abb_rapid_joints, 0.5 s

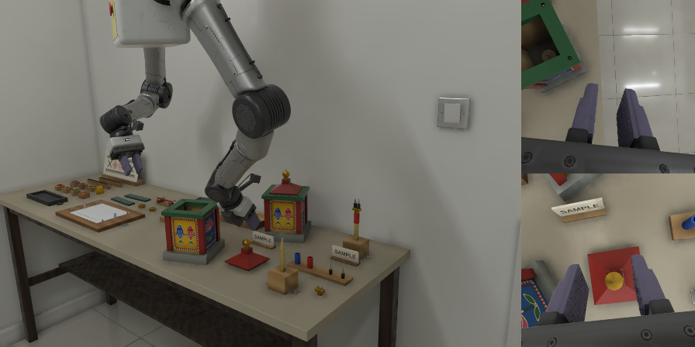R joints 28 28 -116 87 -31 -50 -76, 234 -97 133, 51 31 -80, 51 -86 0, 48. L joints 7 37 -125 120 -44 -62 -124, -72 65 293, 19 -56 -81, -95 -32 0, 24. Torso joints 749. Base. Camera -146 -1347 610, 31 92 -24, 94 -33 -3
T_ROB_R: MoveAbsJ [27.8,27.7,-116.4,86.8,-30.7,-50.1,-76.4], vmax, fine, tool0;
T_ROB_R: g_MoveTo 48.3;
T_ROB_L: MoveAbsJ [6.6,36.9,-124.6,119.8,-43.7,-62.4,-123.8], vmax, fine, tool0;
T_ROB_L: g_MoveTo 23.9;
Set_torso [749.0];
Set_base [0.0,0.0,0.0];

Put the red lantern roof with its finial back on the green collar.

T_ROB_R: MoveAbsJ [27.1,27.0,-116.2,84.4,-31.5,-48.9,-75.4], vmax, fine, tool0;
Set_base [0.0,-0.1,0.0];
